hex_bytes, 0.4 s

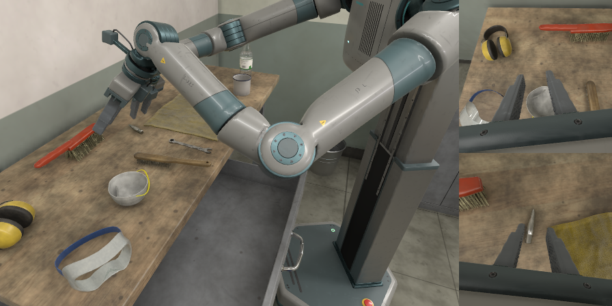R -340 545 1038, -39 86 32, 62 -1 78, 40. L -304 375 655, -62 78 8, 13 0 99, 39. Camera 1532, 0 58 82, 100 -1 0

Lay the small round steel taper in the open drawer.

8067EA8157F57FF812B067FE8007FA800800800B11
